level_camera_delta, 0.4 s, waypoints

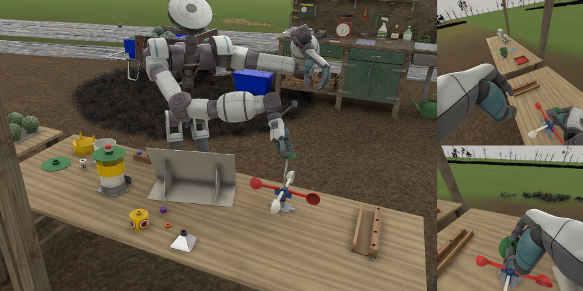R 323 797 1505, 44 88 -20, -41 -1 -91, 7, tips 24 38 133, 27 75 135, 8 56 79. L 442 537 1694, -19 93 -32, -88 -1 48, 28, tips 21 -33 153, 30 -82 154, 6 -83 154. Base. Camera 1085, 1 45 89, 100 -1 0

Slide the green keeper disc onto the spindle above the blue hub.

R501519499500500500493t501507498i501493497m500500500 L499500500500500500499t500500500i500500500m500500500 B500500500
